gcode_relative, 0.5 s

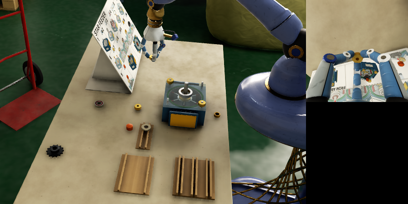R 609 -146 81, 1 0 -100, 58 82 1, 20, tips 0 -16 146, 16 9 146, -18 11 145. Base. Camera 187 1270 980, 22 -76 -61, -95 -31 4

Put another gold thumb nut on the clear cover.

G91 G1 X-49.7 Y96.0 Z39.3 A-0.1 B-0.1 C58.3 S5.3
M100 (thumb) 0.0 0.2 0.1
M100 (index) -0.4 -0.1 -1.0
